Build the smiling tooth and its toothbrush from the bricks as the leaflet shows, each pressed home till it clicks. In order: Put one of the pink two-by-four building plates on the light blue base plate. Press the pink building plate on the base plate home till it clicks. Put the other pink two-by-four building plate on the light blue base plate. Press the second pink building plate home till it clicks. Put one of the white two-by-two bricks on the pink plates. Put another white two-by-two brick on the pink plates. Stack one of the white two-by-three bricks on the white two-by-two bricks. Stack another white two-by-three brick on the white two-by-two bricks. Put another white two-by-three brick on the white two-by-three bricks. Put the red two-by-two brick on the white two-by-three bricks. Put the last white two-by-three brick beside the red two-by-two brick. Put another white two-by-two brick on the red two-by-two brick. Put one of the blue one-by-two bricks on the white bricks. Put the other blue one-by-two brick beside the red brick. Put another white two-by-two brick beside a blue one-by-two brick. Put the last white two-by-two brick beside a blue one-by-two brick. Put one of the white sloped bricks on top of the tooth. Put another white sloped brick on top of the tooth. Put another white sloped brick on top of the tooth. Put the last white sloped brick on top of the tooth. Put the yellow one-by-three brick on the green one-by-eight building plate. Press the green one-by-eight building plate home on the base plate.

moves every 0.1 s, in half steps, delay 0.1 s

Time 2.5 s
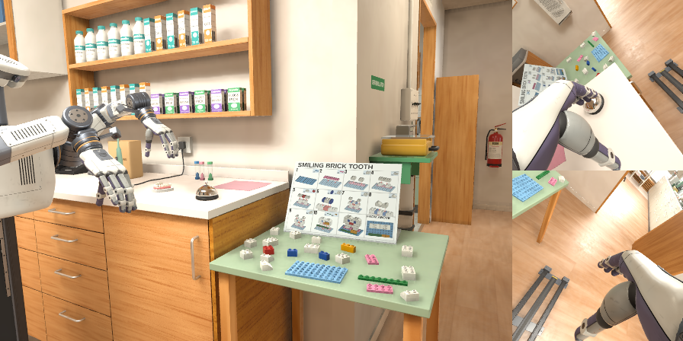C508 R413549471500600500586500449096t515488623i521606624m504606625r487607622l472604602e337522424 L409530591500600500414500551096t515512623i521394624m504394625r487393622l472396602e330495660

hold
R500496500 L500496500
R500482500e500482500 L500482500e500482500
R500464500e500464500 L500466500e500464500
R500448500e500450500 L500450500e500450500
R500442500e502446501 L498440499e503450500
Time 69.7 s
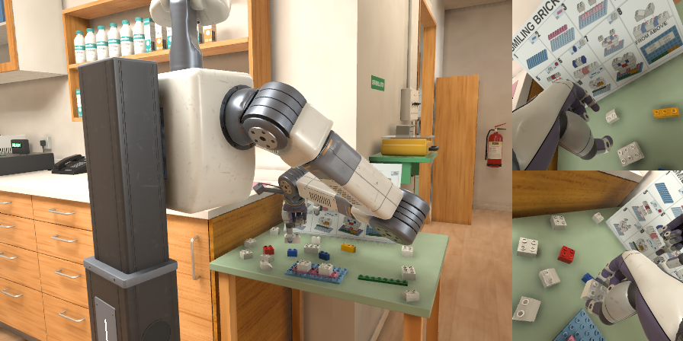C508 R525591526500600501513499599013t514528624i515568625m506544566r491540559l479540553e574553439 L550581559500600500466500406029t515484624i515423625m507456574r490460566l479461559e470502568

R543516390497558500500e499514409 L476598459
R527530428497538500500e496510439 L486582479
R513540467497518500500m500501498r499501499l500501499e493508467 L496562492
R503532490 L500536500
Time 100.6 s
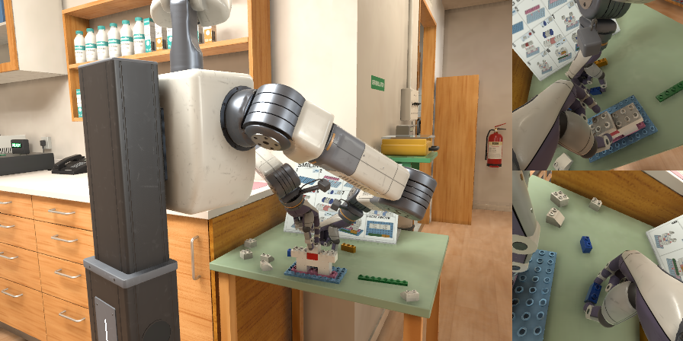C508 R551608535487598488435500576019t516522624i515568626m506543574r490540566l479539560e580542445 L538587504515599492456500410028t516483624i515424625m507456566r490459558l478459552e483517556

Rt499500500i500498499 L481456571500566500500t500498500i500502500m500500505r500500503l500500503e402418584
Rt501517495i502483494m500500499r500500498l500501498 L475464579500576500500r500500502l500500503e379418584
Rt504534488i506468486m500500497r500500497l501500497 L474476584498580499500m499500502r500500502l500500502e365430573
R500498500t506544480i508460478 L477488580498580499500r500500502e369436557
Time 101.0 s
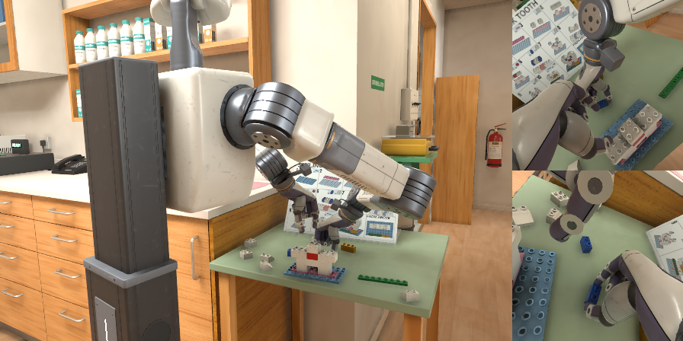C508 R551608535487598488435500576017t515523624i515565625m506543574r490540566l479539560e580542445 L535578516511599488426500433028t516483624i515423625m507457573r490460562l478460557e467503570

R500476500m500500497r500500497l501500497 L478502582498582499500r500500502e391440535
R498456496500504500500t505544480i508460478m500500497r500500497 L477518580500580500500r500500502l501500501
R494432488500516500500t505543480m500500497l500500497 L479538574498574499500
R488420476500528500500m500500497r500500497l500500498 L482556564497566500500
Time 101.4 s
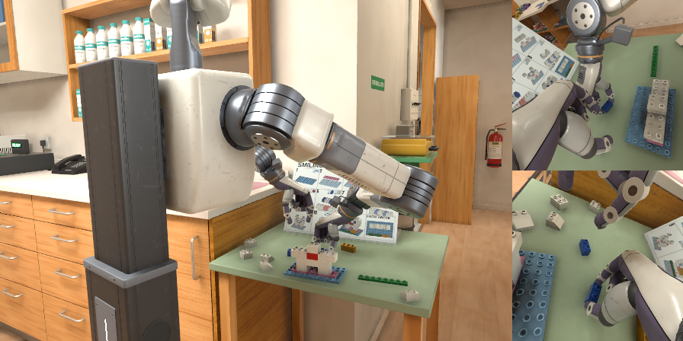C508 R551604535487598488435500576014t515525624i515565625m506543570r490540562l479539556e581540444 L530578531503599484402499480028t516483624i515423625m506457574r490460565l478461559e446491577

R483428472500530500500 L490556550498550499500r500500501
R485450476500524500500m500500497r500501497l500501498 L497538533501530498500
R490474483500518500500 L499524512
R490482487500516500500 L498518503500504500500
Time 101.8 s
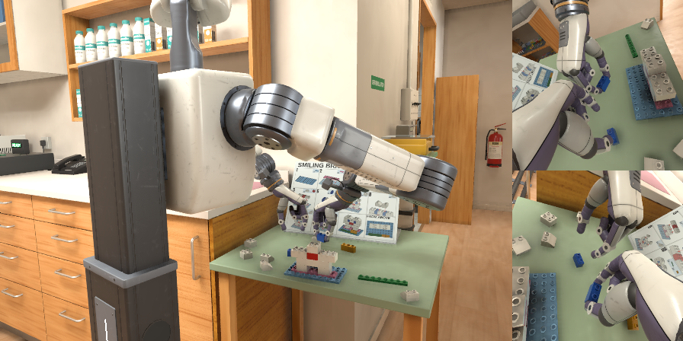C508 R548591530485599491449500586014t515526624i516565625m506543567r491540559l479539554e586535436 L527587541497599483401500514028t516483624i515423625m506457574r490460566l479461559e453479573

R488482489500516500500m500501497r499501498l500501499 L498520503500504500500
R490482487499516502500 L498518503
R492482487500516503500 L502518501500504500500
R494482485502516501500t506542480m500501499r500502499l500501499e500504477 L500518503498504499500e499520504
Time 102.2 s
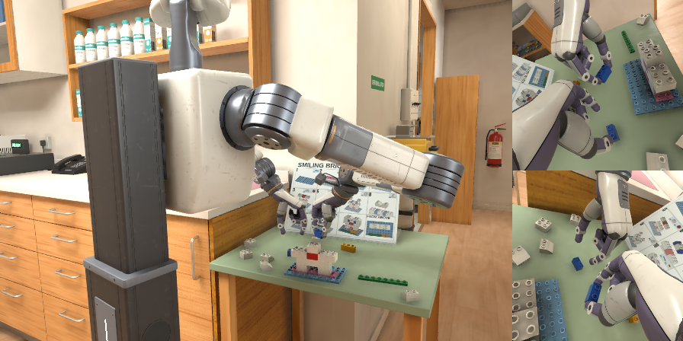C508 R546587528484598493459500591014t515526624i516565625m506544564r490541557l478541552e587533432 L527591542497599483401500517028t516483624i515423625m506457574r490460566l479461559e455481573

R491482486500516500500e498510476 L499520504500504500500e499520504
R488482486500516500500e496512479 L496520505500504500500e496522505
R488482486500518500500e497510480 L499520504500504500500e500520503
R479472469498536499500e488530463 L500528503
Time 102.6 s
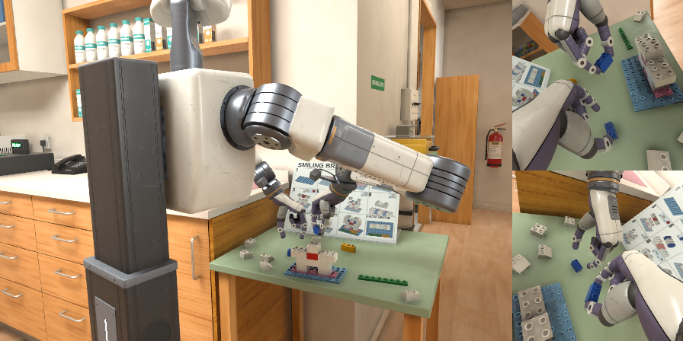C508 R545584525483598495469500595015t515526624i516565625m506545563r490543556l478542551e587534427 L527595543497599483402500519028t516483624i515423625m506457574r490460566l479460559e456484573

R465458446498562499500e480542447 L499540502500502500500
R454460428498580499500e477546445 L497536500
R451474425500586500500
R459512439500574500500
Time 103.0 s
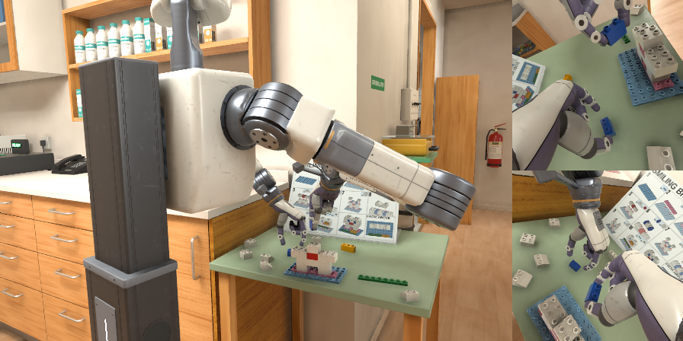C508 R539577517483599500503500600015t515526624i516565625m506545563r490543556l478542551e584540419 L526601543496598483402500521028t516483624i515423625m506457574r490460566l479461559e456490574

R468548456500558500500
R481566473500534500500
R490560487
R498538496
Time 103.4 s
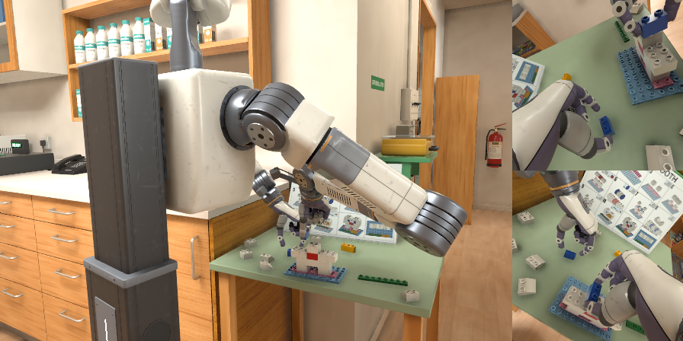C508 R532583507484598508542500591014t515526624i516565625m506545563r490543556l478542551e578551414 L526601543497598483402500521028t516483624i515423625m506457574r490460566l479461559e456491574

hold
hold
hold
R506502499498504499500 L500508500
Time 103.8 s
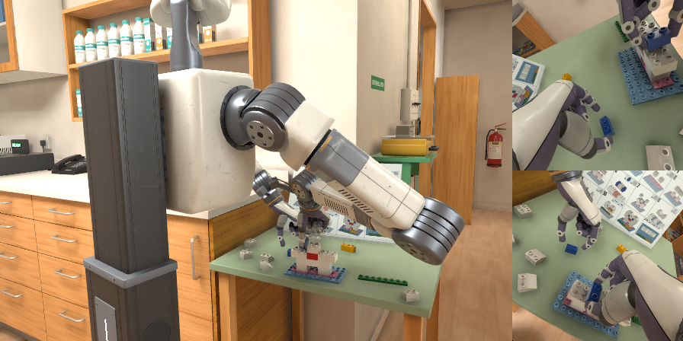C508 R532588507484598508543500590014t515526624i516565625m506545563r490543556l478542551e576552412 L526601543497598483402500521028t516483624i515423625m506457574r490460566l479461559e456491574

R510504500498506499500 L500518500
R509506502 L500524500
R504506501 L500524500
R500506500 L500520500
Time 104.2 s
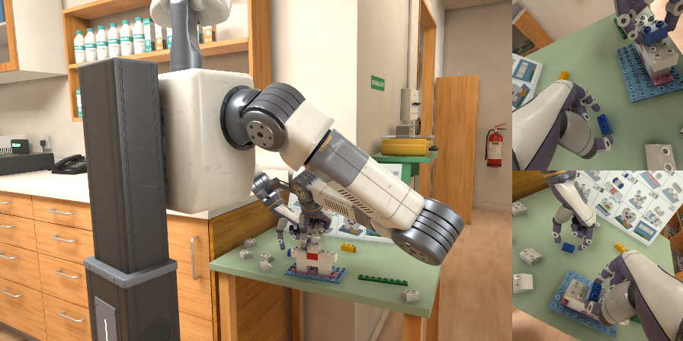C508 R534589507485599507545500589014t515526624i516565625m506545563r490543556l478542551e576553412 L526605543496598483402500521028t516483624i515423625m506457574r490460566l479461559e456493574

R500506500 L500516500
R500506500
L500504500
hold
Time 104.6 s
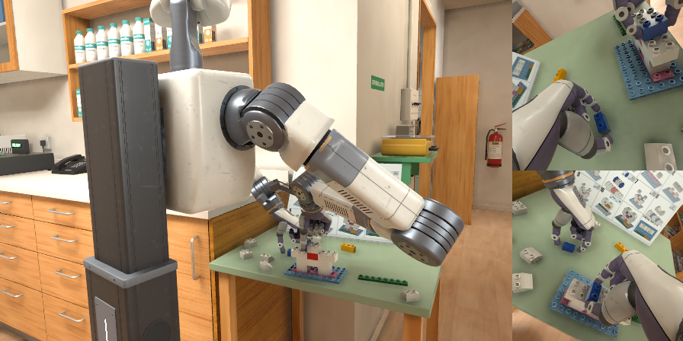C508 R533590507485599508545500589014t515526624i516565625m506545563r490543556l478542551e576553412 L526607543497598483402500521028t516483624i515423625m506457574r490460566l479461559e456497574

R500502500
hold
R500500500
R500496500
R502494501
R502496501
R500500500t507542480i508459478
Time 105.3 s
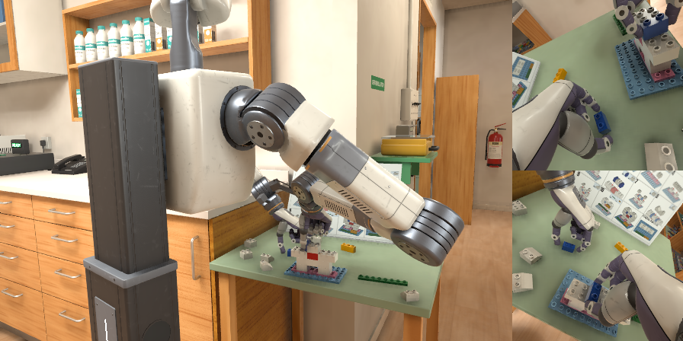C508 R534589507485599507545500589014t515526624i516565625m506545563r490543556l478542551e576553412 L526607543496598483402500521028t516483624i515423625m506457574r490460566l479461559e456497574

R500504500
R500508500
R500514500
R500518500
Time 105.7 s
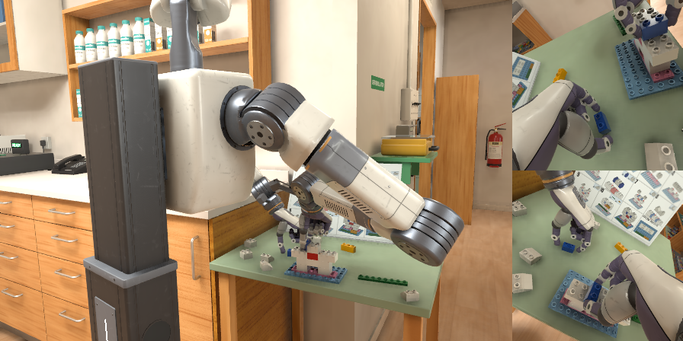C508 R534590507485599508545500589014t518526624i515565625m506545563r490543556l478542551e576553412 L526607543497599483402500521028t516483624i515423625m506457574r490460566l479461559e456497574

R500520500
R501520498
Rt502542480
R501512498
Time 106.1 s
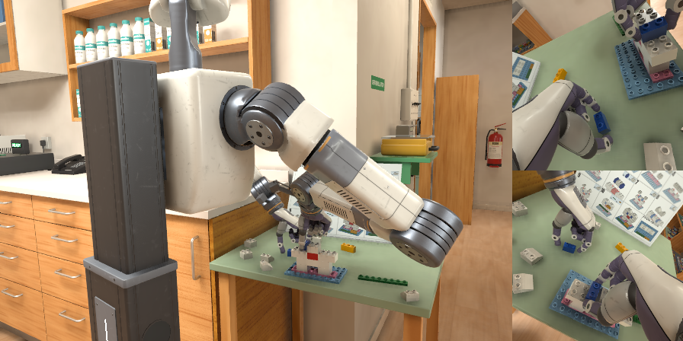C508 R533590507485599508545499589014t519526624i515565625m506545563r490543556l478542551e575553412 L526607543497599483402500521028t516483624i515423625m506457574r490460566l479460559e456497574

R501506498
R501502498
hold
hold
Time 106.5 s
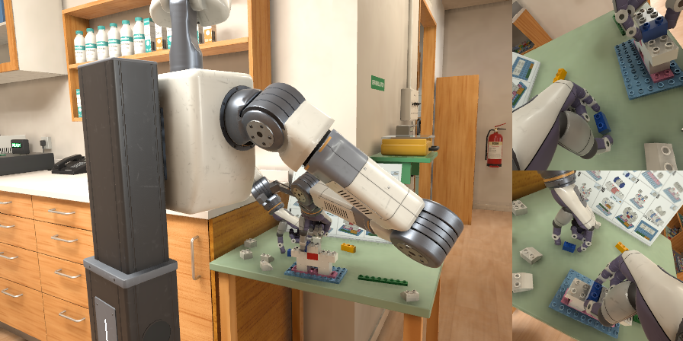C508 R533590507485599508545500589014t517526624i515566625m506545563r490543556l478542551e576553411 L526607543497599483402500521028t516483624i515423625m506457574r490460566l479461559e456497574

hold
R503498500
R503494500500498500500
R504494501500496500500e510486500
R504496501500496500500
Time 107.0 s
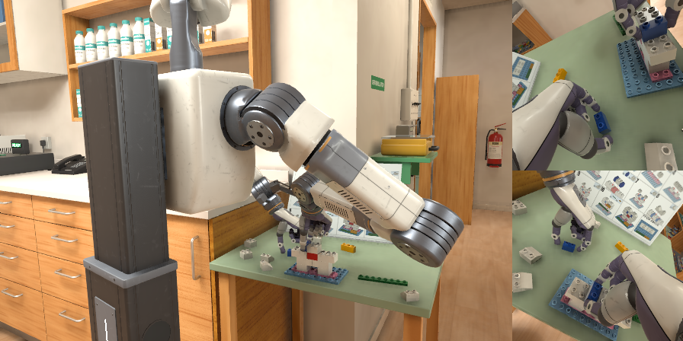C508 R534590507485599508545500589014t517526624i515566625m506545563r490543556l478542551e576553411 L526607543497598483402500521028t516483624i515423625m506457574r490460566l479461559e456497574

hold
R500502500499498502500t503541480i509458477
R500504500
R500506500
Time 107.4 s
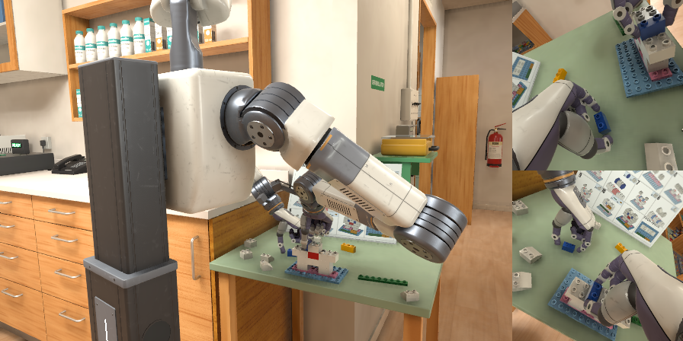C508 R534590507485599507543500590014t517526624i515566625m506545563r490543556l478542551e577551411 L526607543496598483402500521028t516483624i515423625m506457574r490460566l479461559e456497574

R500506500
hold
hold
R500498500t502541480
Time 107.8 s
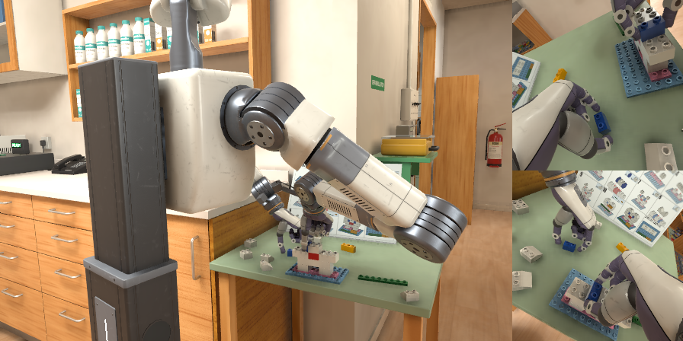C508 R534590507484599507543500590014t517526624i515566625m506545563r490543556l478542551e577551411 L526607543497599483402500521028t516483624i515423625m506457574r490460566l479460559e456497574

R503494500
R503494500500502500500
hold
R502498501
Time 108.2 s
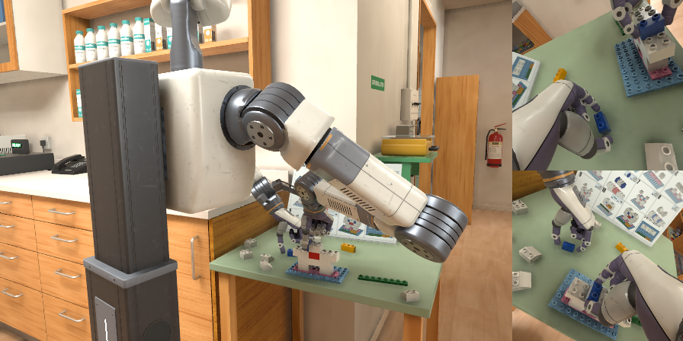C508 R535590507484599507543501590014t516526624i515566625m506545563r490543556l478542551e577551411 L526607543496598483402500521028t516483624i515423625m506457574r490460566l479460559e456497574

R502500501
R502504501
R500508500
hold
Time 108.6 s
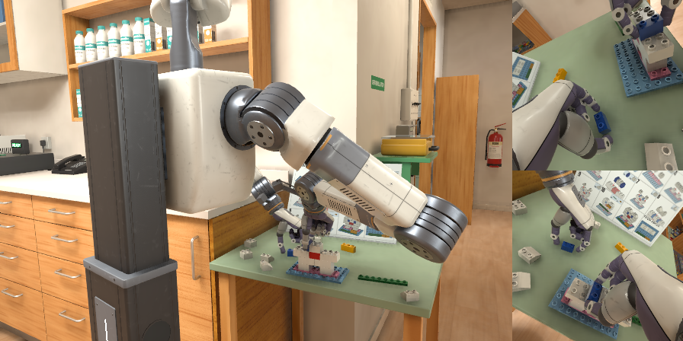C508 R535590507484599507544500590014t516526624i515566625m506545563r490543556l478542551e577551411 L526607543496598483402500521028t516483624i515423625m506457574r490460566l479461559e456497574

hold
hold
R500498500
R503494500
hold
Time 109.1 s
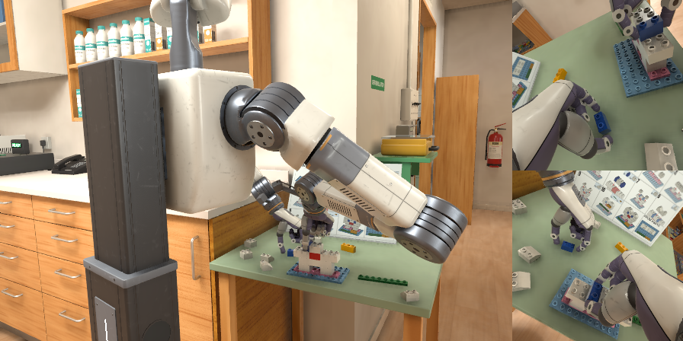C508 R535590507484599507544500590014t516527623i515566625m506545563r490543556l478542551e577551411 L526607543497598483402500521028t516483624i515423625m506457574r490460566l479461559e456497574

R503496500500502500500
hold
R502500501
R502504501
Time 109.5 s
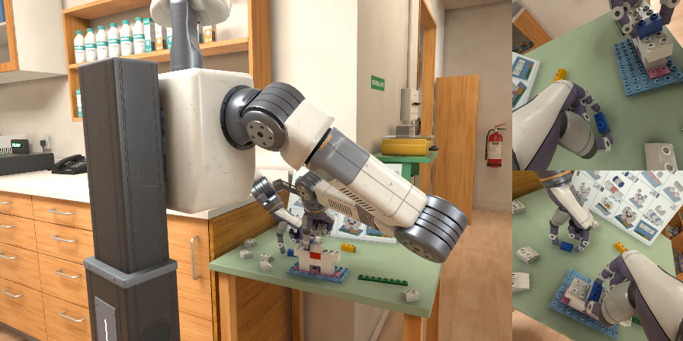C508 R535590507484599507544501590014t516527623i515566625m506545563r490543556l478542551e577551411 L526607543496598483402500521028t516483624i515423625m506457574r490460566l479461559e456497574

R500506500
R498506499t502541481
hold
hold
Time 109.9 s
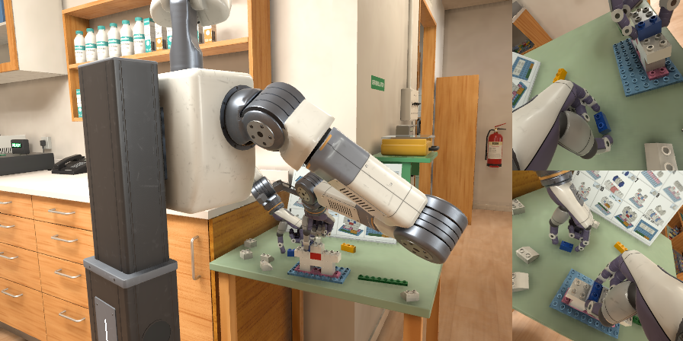C508 R535590507485599507544500590014t515527623i515566625m506545563r490543556l478542551e577551411 L526607543497599483402500521028t516483624i515423625m506457574r490460566l479460559e456497574

R500506500
R501510498
R501514498
R501518498
R501520498
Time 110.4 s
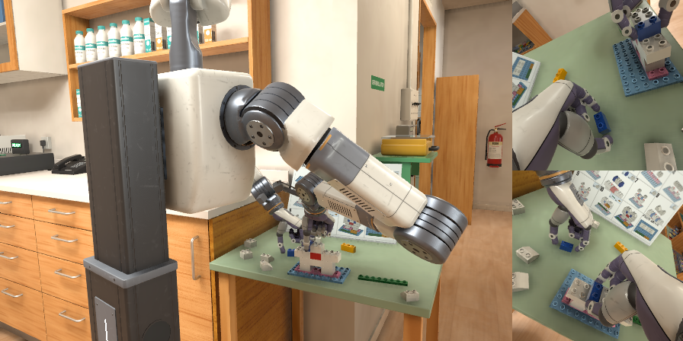C508 R535591507485598508544500590014t515527623i515566625m506545563r490543556l478542551e577551410 L526607543497599483402500521028t516483624i515423625m506457574r490460566l479461559e456497574

R501522498
L502502501
R501520498t506541481
R501510498
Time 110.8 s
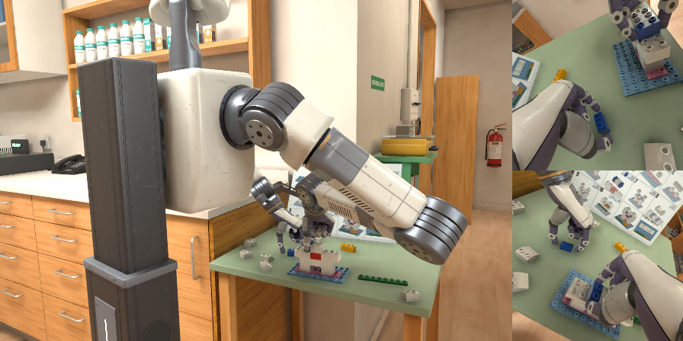C508 R536591507485598509544499590014t515527623i515566625m506545563r490543556l478542551e576551410 L526607543497599483402500521028t516483624i515423625m506457574r490460566l479461559e456497574

R501502498
R501500498
hold
hold
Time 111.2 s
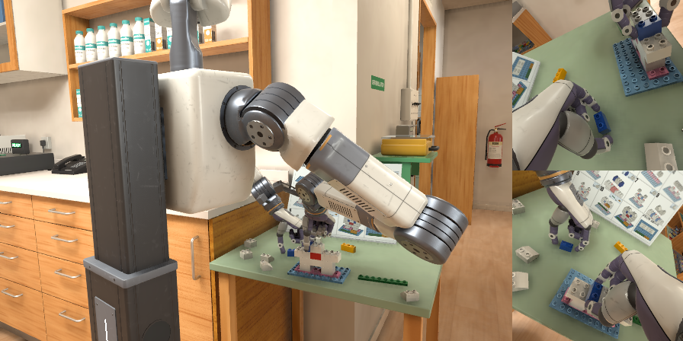C508 R536591507484598508544500590014t516526624i515566625m506545563r490543556l478542551e577551410 L526607543497598483402500521028t516483624i515423625m506457574r490460566l479461559e456497574

hold
hold
R500500500t502532488i506466486 L500488500
R500500500500500500500t501512497i502488497 L500476500
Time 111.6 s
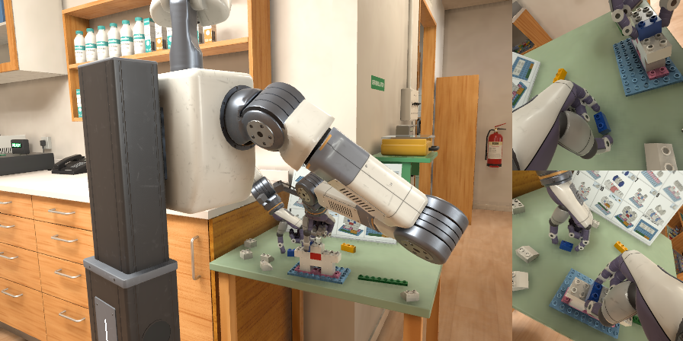C508 R536591507484598508544500590014t516526624i515566625m506545563r490543556l478542551e577551410 L526607543497598483402500521028t516483624i515423625m506457574r490460566l479460559e456497574

R500498500t500499500i500501500 L504460505
R500494500t500498500i499504500 L509452512
R499474502t500496500i500505500 L519448527e507450490
R498452506500506500500t500487500i500514500m500499505r500500503l501498502 L529450545503500500500e507458490
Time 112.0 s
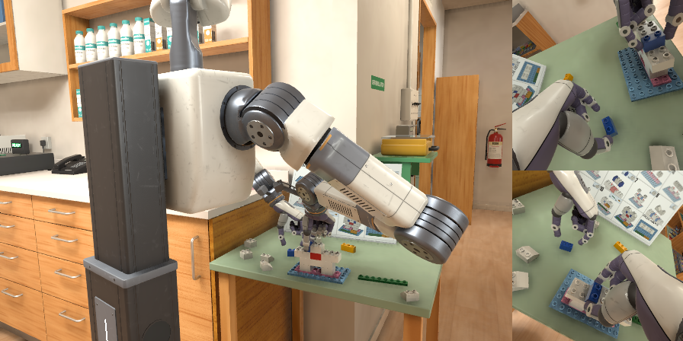C508 R536590507484598508544500590019t516524624i515569625m506545563r490543556l478542551e577551410 L527600545497599483402500521028t516483624i515423625m506457574r490460566l479461559e456490574

R494438528498528496500t499488500i500511500m500498507r500499504l500498505 L537454561504500501500e506470492
R486440552495552494500t499493500i500507500m500499508r500498507l500499504 L543456570506500499500
R479454574493574492500m500500506l500499503e443552675 L545460574
R477474580492582491500i500499500m500500505r500500503e424542681 L543464575504498498500
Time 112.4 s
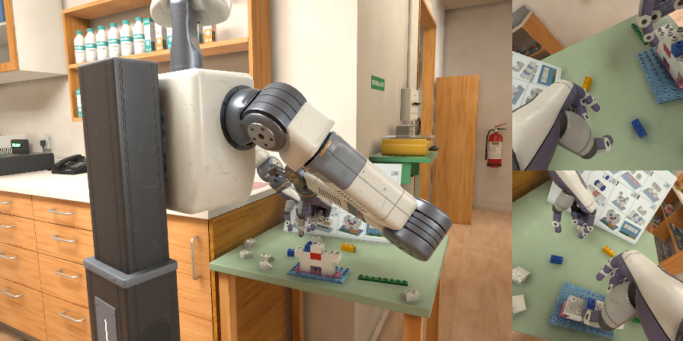C508 R534579513488599509563500578034t515513624i515580625m506543570r490541561l478540555e575554422 L535591556497599486402500521028t516483624i515423625m506457574r490460566l479461559e458484572

R478492566493570492500t500501500r500500502l500500502e439516647 L533474560506498499500
R479500547495548496500r500500502l500500502e496452618 L520482540
R489506532497534498500e541400599 L514488525
R497506528494530498500r500500502l501500502e545384589 L515488524503500500500
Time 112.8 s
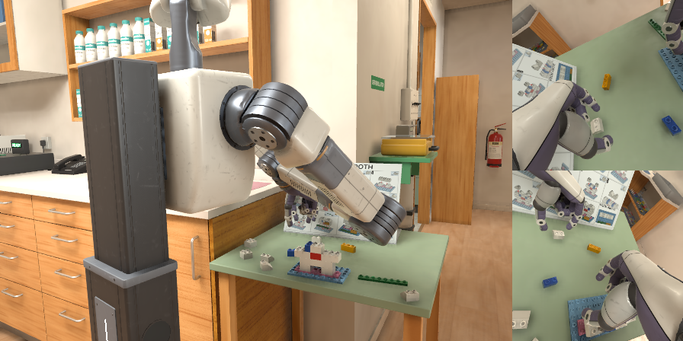C508 R530577525495600509588500547033t515514624i515579625m506543574r490541564l478539557e566557450 L540586567497599488402500520028t516483624i515423625m506457574r490460566l479460559e460482571

R498508526494530498500r500499501e518404579 L514490525e499506502
R493510530496534499500e498422576 L511490528504500498500e495508506
R487526548493550500500l500500501e467430593 L510482543507498498500e491508506
R481548568490570500500e432446609 L512472557510498497500e491504506
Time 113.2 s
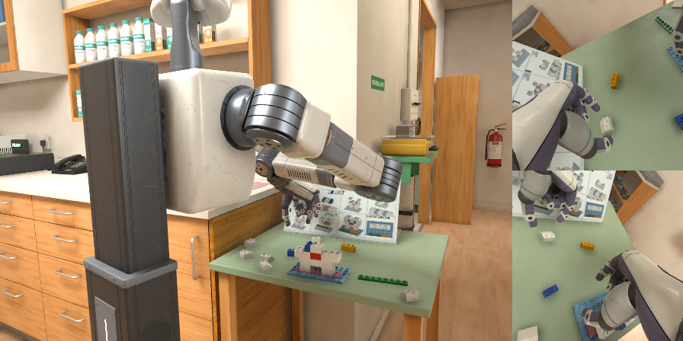C508 R530579530498600506596500526033t515514624i515579625m506543574r490540566l479540559e571537467 L543584572498600490402500520028t516483624i515423625m506457574r490460566l479460559e460483571

R483576572490572500500e410488595 L499468552511498498500e478492509
R485596559493560500500e409530561 L479472534511498498500e464480511
R492596534496538499500e431544528 L467478510510498497500e460474510
R496576515500518500500 L468484493507498498500e462474507
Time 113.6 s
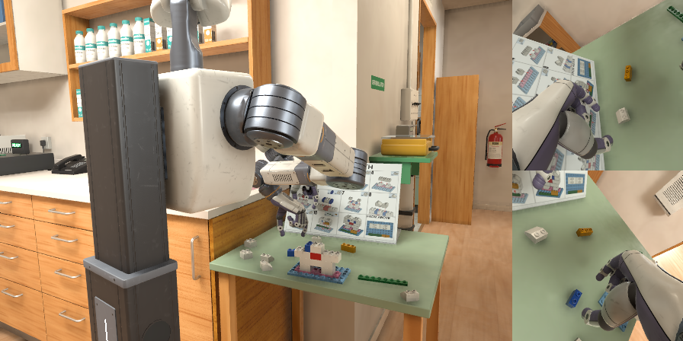C508 R526594542500600500599500483033t515514624i515579625m506543574r490540566l478539559e557533484 L541578581499600497402500519028t516483624i515423625m506457574r490460566l479460559e456482572

R500546503500506500500 L478492489e476486505
hold
hold
L499502502500500500500
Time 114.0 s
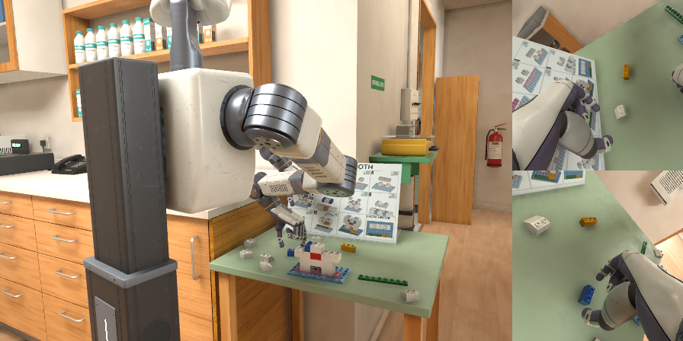C508 R526602543500600499598500478033t515514624i515579625m506543574r490540566l478539559e551538485 L538577580500600500402500518028t516483624i515423625m506457574r490460566l479460559e451478573

hold
R500506500t500505500i500495500
R500522500
R500532500i500495500
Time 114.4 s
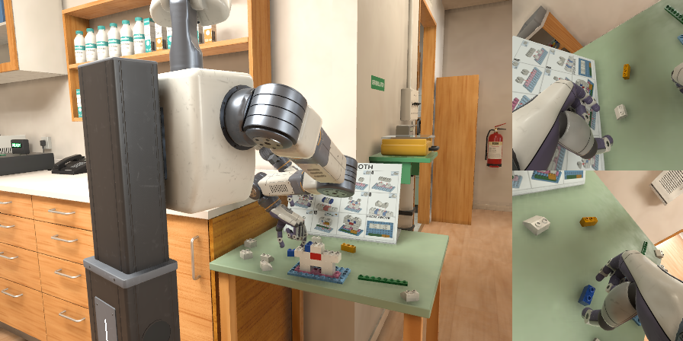C508 R526603543500600500598500479030t515516624i515577625m506543574r490540566l478539559e551538485 L538577580500600500402500518028t516483624i515423625m506457574r490460566l479460559e451478573

R500528500502500501500t500504500i500495500
R502516501i500495500
Rt500503500i500495500
Rt500503500i500495500
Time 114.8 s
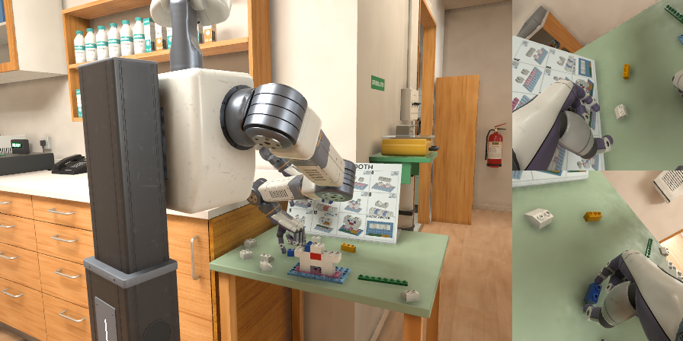C508 R526608543500600500598500479022t515520624i515571625m506543574r490540566l478539559e549540484 L538577580500600500402500518028t516483624i515423625m506457574r490460566l479460559e451478573

Rt500504500i500495500
Ri500495500
Rt500504500i500495500
R498490499t501513497i502486496m500500499r500500499l500500499 L494500505
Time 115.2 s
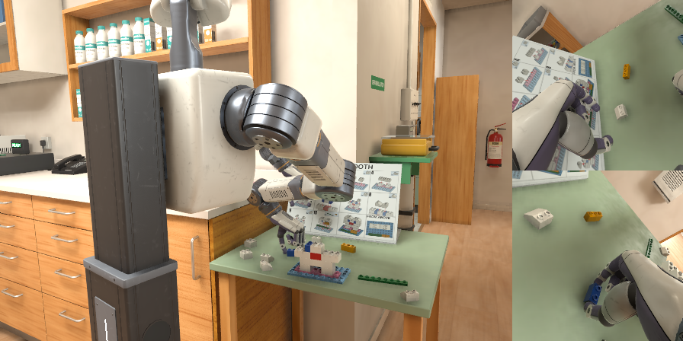C508 R526608543500600500598500479018t515523624i515567626m506543574r490540566l478539559e549541484 L538577580500600500402500518028t516483624i515423625m506457574r490460566l479460559e451478573

R498468499t503530490i505471488m500500497r500500497l500500497 L481500518e476508509
R507440490500496500500t505544480i508459477l501500497 L462500534e451518518
R522414474500488500500t505543480m500500497r500500497e558446489 L441500551e425532526
R541402453500476500500t505543480i507459477m500500497r500500497l501501498e592408477 L454500541e435534523
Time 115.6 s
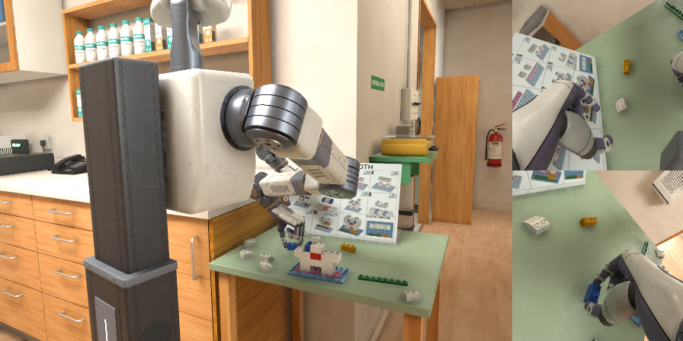C508 R527600542500600501598501480014t515525624i517565625m507543571r490540563l479539557e552539484 L533577584500600500402500518028t516483624i515423625m506457574r490460566l479460559e447480575

R559404425498462499500m500500497l501501498e615388451 L500500500e484524508
R574418403498448499500m500500497r500500497l500500498e624408413 L543502460e532504494
R581432386497434500500m500500497r500500497l500500498 L560500447e552492487
R578446383499424502500 L546500459e542490487
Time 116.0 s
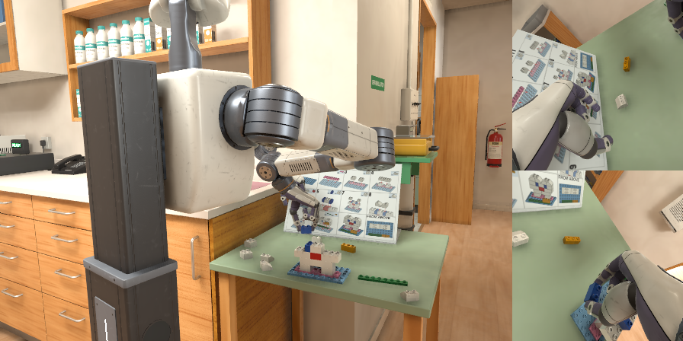C508 R538583528500600501600500507014t515526624i515566625m507543568r490540560l479540554e571521475 L533577583500600499402500518028t516483624i515423625m506457574r490460566l479460559e442484577

R563462390499416502500m500500497r500501498l500501498 L522498481e523494492
R541478403498412499500 Le507498498
R520494420498410499500
R503514440500414500500i509458476m500501498r499501499l500501498
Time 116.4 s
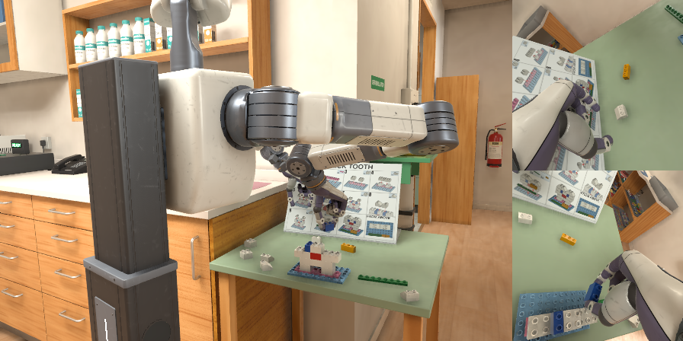C508 R550576507500600500581500559014t515526624i515566625m507544565r491541558l479541552e591508445 L538577580500600500402500518028t516483624i515424625m506457574r490460566l479461559e448483576

R488538463500426500500
R480554483500444500500
R482558497500468500500m500501499r500501499e500518490
R493546502e496520505 L499502502
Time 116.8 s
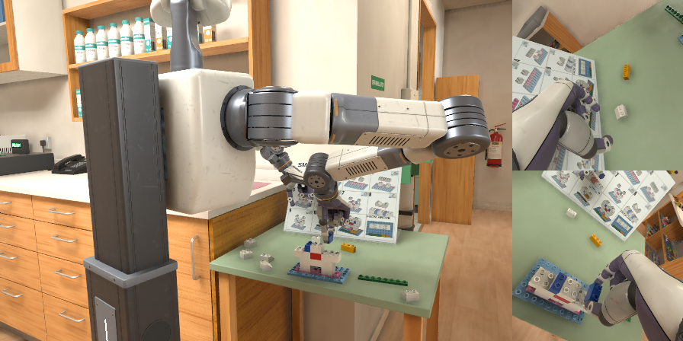C508 R548583501500600500547500588014t515526624i515566625m507545563r490541557l478542551e594507425 L538577579500600500402500518028t516483624i515424625m506457574r490460566l479460559e448483576

R499526502
hold
R501500498
hold
